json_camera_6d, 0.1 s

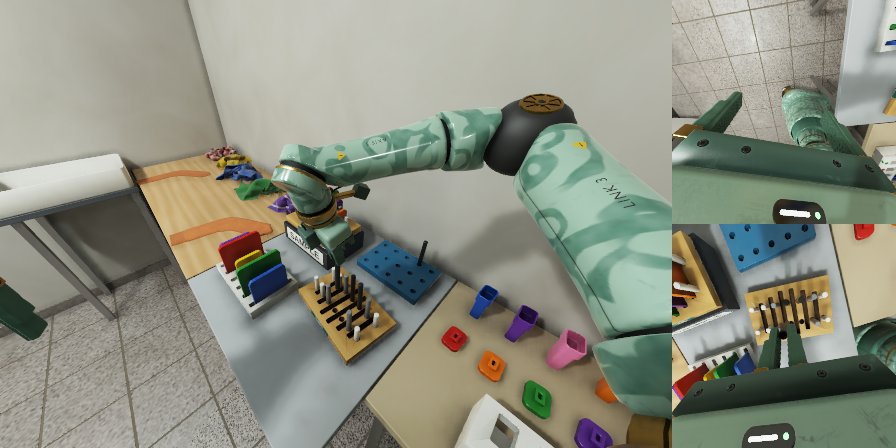R 2 68 474, 24 68 69, 58 47 -66, 11. L -411 133 242, 0 82 57, 93 -21 31, 110. Base. Head -22 35. Camera 531, 0 -82 -58
{"right": {"position": [0.002, 0.068, 0.474], "rotation": [0.775, -0.565, 0.284, 0.584, 0.468, -0.663], "gripper": 0.011}, "left": {"position": [-0.411, 0.133, 0.242], "rotation": [-0.379, -0.526, 0.761, 0.925, -0.215, 0.313], "gripper": 0.110}, "base": [0.000, 0.000, 0.000], "head": [-0.389, 0.615]}

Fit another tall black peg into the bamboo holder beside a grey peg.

{"right": {"position": [-0.004, 0.109, 0.488], "rotation": [0.787, -0.552, 0.277, 0.570, 0.478, -0.668], "gripper": 0.000}, "left": {"position": [-0.411, 0.133, 0.242], "rotation": [-0.379, -0.527, 0.761, 0.925, -0.215, 0.313], "gripper": 0.110}, "base": [0.000, 0.000, 0.000], "head": [-0.391, 0.615]}
